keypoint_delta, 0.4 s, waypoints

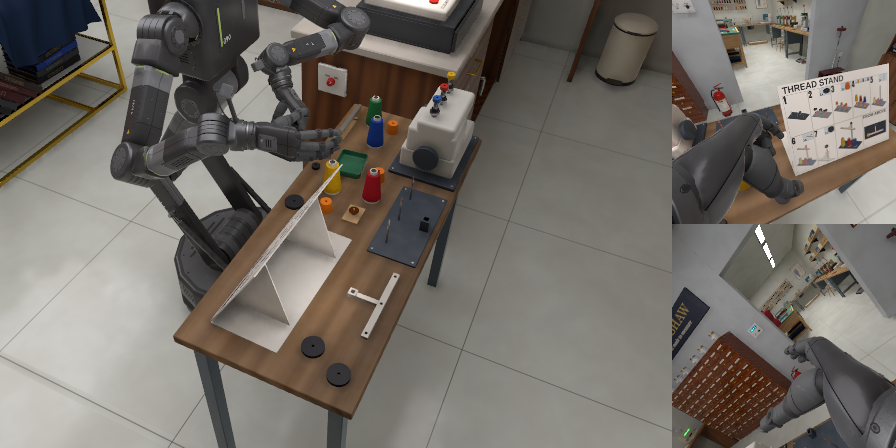R -14 753 1039, 79 7 61, 61 -6 -79, 96, tips 15 -12 123, 21 106 124, 4 106 125, -13 107 122, -28 104 102. L -107 994 1296, -23 83 -51, -88 4 48, 49, tips 15 -3 125, 15 -90 125, 6 -44 74, -10 -40 66, -22 -39 60. Base. Camera 1240, 2 71 70, 100 -3 0

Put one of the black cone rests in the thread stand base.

R500500499 L521658511495492494488497500t500500499i500500500m500500500r500500500l500499500 B500500500
